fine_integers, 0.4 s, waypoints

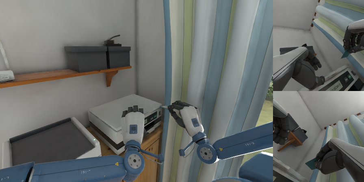R 438 -688 240, 90 -41 -13, 12 -6 99, 0, tips 22 59 176, 29 77 178, 6 75 178, -17 71 173, -39 74 155. L 534 -516 212, 59 -72 -36, -29 22 -93, 36, tips 21 -38 177, 30 -95 178, 6 -95 178, -18 -96 173, -39 -99 155. Camera 120 -75 587, 67 -67 -33, -71 -71 0
43775,-68806,24046,14952,9620,8463,0,2156,5922,17604,2943,7674,17806,579,7510,17792,-1743,7094,17296,-3948,7354,15539,53397,-51590,21220,-8794,21700,-15345,3587,2133,-3762,17705,2964,-9472,17832,589,-9485,17781,-1755,-9583,17252,-3938,-9914,15505

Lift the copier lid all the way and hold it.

44084,-68789,24046,14935,9600,8504,0,2268,7407,17086,2885,6781,17489,620,6934,17517,-1744,7169,17296,-3923,7483,15537,52991,-53407,18020,-7430,21910,-15302,3617,2121,-3770,17704,2966,-9473,17834,588,-9487,17785,-1756,-9584,17255,-3933,-9903,15504
